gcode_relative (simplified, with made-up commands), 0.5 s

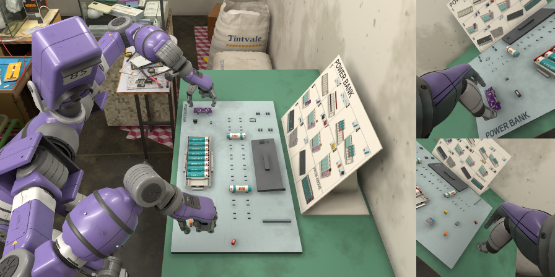R 478 -320 122, 0 0 -100, 99 17 0, 24, tips 15 20 124, 15 74 126, 6 44 75, -10 40 66. L 476 258 47, 0 0 -100, -100 0 0, 43, tips 15 -7 125, 15 -86 126, 6 -44 75, -10 -40 67. Base. Camera 509 -857 911, -1 73 -68, 100 0 -1

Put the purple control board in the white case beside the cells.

T1 G91 G1 X0.0 Y0.9 Z0.0 A0.0 B0.0 C0.0 S23.4
T2 G91 G1 X0.9 Y-0.4 Z-6.0 A0.3 B0.2 C0.0 S42.6
